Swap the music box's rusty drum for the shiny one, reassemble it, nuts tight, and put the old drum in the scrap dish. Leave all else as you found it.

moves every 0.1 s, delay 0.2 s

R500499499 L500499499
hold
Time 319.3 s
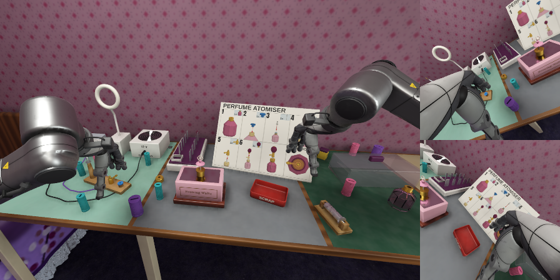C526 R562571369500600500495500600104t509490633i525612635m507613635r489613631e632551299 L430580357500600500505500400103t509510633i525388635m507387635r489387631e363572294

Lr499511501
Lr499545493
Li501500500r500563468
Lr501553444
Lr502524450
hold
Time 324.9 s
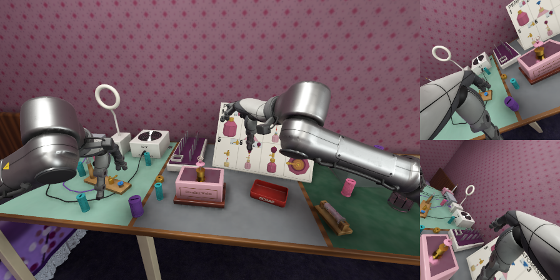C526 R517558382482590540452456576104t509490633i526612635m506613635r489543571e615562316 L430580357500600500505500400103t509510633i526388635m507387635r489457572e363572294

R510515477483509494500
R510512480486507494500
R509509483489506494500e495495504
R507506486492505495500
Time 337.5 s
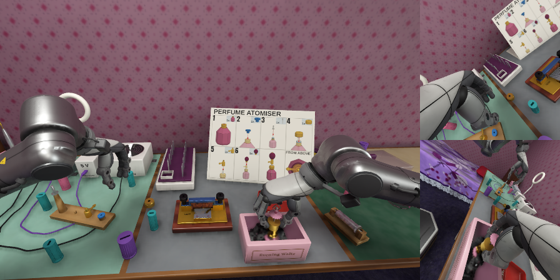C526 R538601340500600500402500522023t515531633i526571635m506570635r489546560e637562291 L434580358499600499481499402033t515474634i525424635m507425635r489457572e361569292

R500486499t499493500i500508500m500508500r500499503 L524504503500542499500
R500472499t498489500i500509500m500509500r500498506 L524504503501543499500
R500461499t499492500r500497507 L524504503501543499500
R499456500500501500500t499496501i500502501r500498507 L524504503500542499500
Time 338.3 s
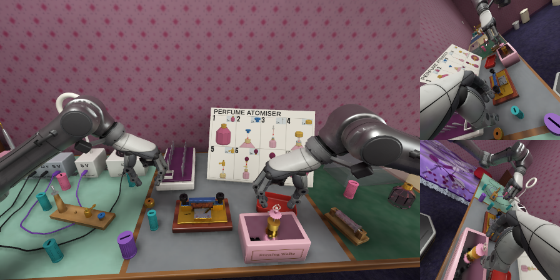C526 R538582340500600500404500527044t514520634i525581636m506580635r489543569e636553293 L454585361499600500402499482033t515474634i525424635m507425635r489457572e373573305

R477501516501542500500r500500501 L524504503500542500500
R474505518501543500500 L524505503500542500500e540476527
R472512520501543500500 L524504503501542500500e536459524
R470519520501543500500 L522504502501541500500e539455522
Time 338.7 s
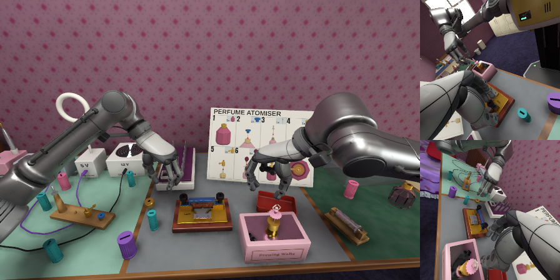C526 R530579346500600499429501571043t514521634i525580636m506580635r489543571e630551301 L464587363500600500409500542033t515474634i525424635m507425635r489457572e390572318

R469522521501544500500 L520504502500538500500e542461519
R468523522501543499500e438499542 L516506502500532500500e538467514
R469524521501541499500e440478534 L510514501501520500500e524482507
R471520520501538499500e443463526 L505519499e510492502
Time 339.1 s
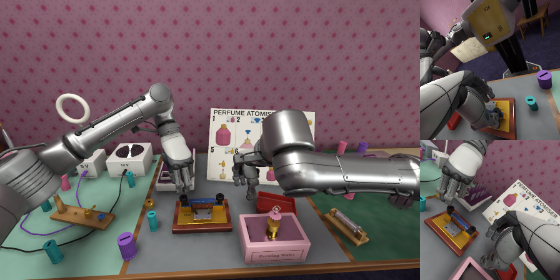C526 R518586355499600499485501599043t514521634i525580636m506580635r489543571e609556320 L473590364500600500448500586033t515474634i525424635m507425635r489457572e405555326

R477516515501531499500e451466518 L501514498e504499501
R483512511501523499500e462473511 Le502501501
R492506506501513500500e479484505 L500500499
Re491496502
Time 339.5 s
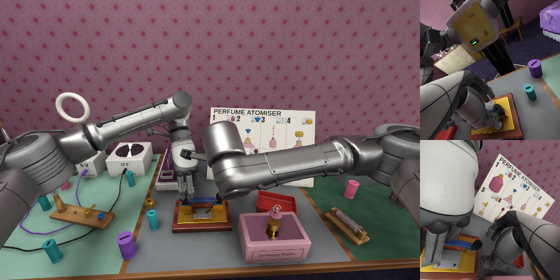C526 R507594364500600499538501593043t514521634i525580636m506580635r489543571e587544331 L477596364500600500464500593033t515474634i525424635m507425635r489457572e412549328

hold
hold
R500504499t500502500i500497500m500499501e499500500 L500504499
R500509499t501505500i500495500m500496501e498499500 L500508499
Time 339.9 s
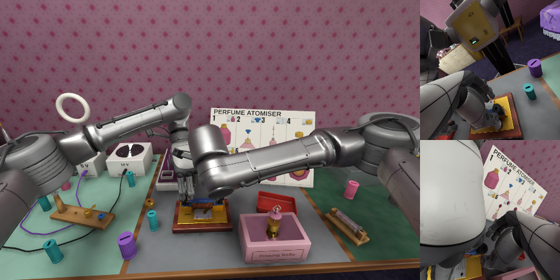C526 R505596365500600500548500588043t514521634i525580636m506580635r489543571e581540333 L477596364500600500464500593033t515474634i525424635m507425635r489457572e411550328

R500511499m500495500e498498500 L500511499
R500510499t500504499i500497499m500498499e498497500 L500510499
R500506499t501513497i500493498m500494498r500501498 L500507498
Rt500501500i501500500m500499500r500501500
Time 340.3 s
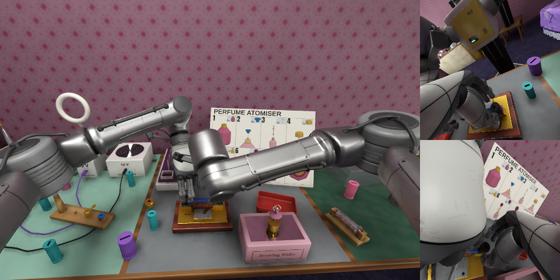C526 R505599365500600500548500588036t514525634i525576636m506577636r489543571e581539333 L477599364500600500464500593033t515474634i525424635m507425635r489457572e411551328

Rt499497501i500502501 L500499499
Ri500503501r500500501
Rt500499500i500498500m500499500 Lt500499500i500502500m500501500
Rt501505500i500494500m500495500 Lt501496500i500505500m500505500
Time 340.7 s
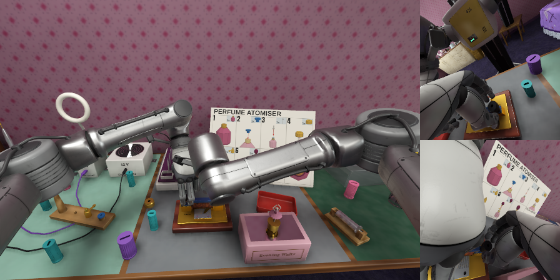C526 R505601365500600500548500588030t515528634i526574635m506574635r489544571e581538333 L477601364500600500464500593033t515474634i525424635m507425635r489457572e411552328

Rm500492500 Lt501493500i500509500m500508500
Ri500494500m500496500 Lt501491500i500505500m500505500
Rt501504500i500495500m500495500 Lt500497500i500506500m500505500
Rt500502499i500498499m500500499 Lt500498499i500502499m500501499
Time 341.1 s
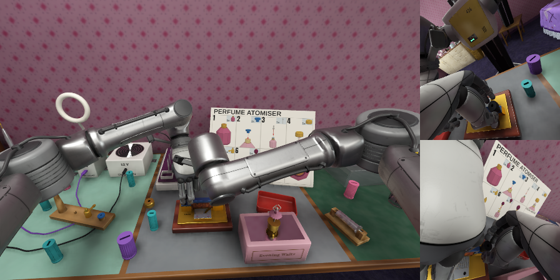C526 R505601366500600500548500588024t515530634i526570636m506570635r489544571e581538333 L477601364500600500464500593025t515470634i526429636m507429635r489457572e411552328

Rt501511497i499495498m500496498r500500498 Lt501489497i499507498m500505498r500500497
Rt502519494i498491497m500493497r500500497 Lt502479493i498510496m500508496
R500499499500499500500t502521493i498490497m500491497r500500497 L500499499500499500500t502476492i498511496m500509496r500500497
R501499499500492500500t502522493i498489497m500491497r500500497 L500499498500492500500t502476492i498513496m499510496r500500497
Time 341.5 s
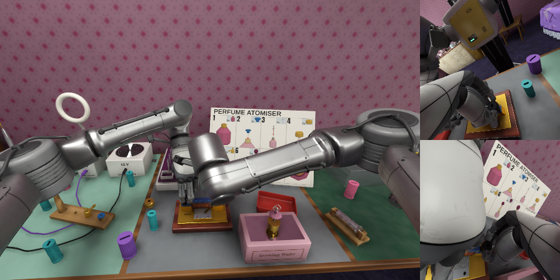C526 R505601365500600500548500588019t516532634i526567635m506567634r489544570e581538332 L477601364500600500464500593018t516468634i526433635m507434634r489457570e411552328

R501499499500483500500t501518495i499490497m500493498r500500497 L500499498500483500500t502477492r500500497
R500499499500467500500t501518495i499491497r500500497 L500499498500467500500t502477492r500500497e472498490
R500499499500452500500t502520494i498490497m499492497r500500497e542504484 L500499499500452500500t502476492m500508497r500499497
R501499498500445500500t502523492i498489496m499491496r500501497 L499499498500445499500t502476491r500499497
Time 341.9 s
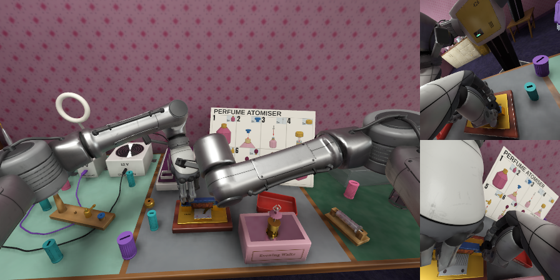C526 R505601365500600500532500595017t516533634i526566635m507566635r489544566e584538331 L477601364500600500449499586016t516467634i526434635m506436634r489457566e408553327

R501499498500444501500t502524492i498488496m499490496r500501497e544502478 L499499498501443499500t502476491m500507497r500499497
R501499498500443501500t502523492r500501497 L499499498501443499500t502476491r500499497
R501499498500444501500t502523492 L500499498501444499500t502476492
R501500499500449501500t501522492i497486495m501490495r500501498e511481489 L500499498500450499500t502477492r500499499
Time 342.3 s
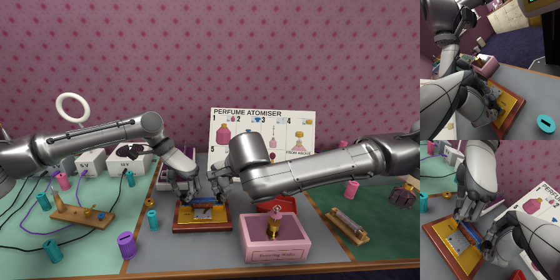C526 R505601365501600500456501590016t516534634i526567635m506566635r489545562e601539324 L476601365498600501403498524016t516467634i526434635m506436634r489455562e390549319

R501500499499455501500t501521492 L500500498500455498500t502477492r500498499
R500499499499458501500t501521492m500489495 L501500497501458498500t502477492e488511492
R500499499500458501500t501521492r500501500e492518510 L501499497501458499500t502477492e496523498
R500499499500457501500t501521492e490536514 L501499498501457500500t502477492
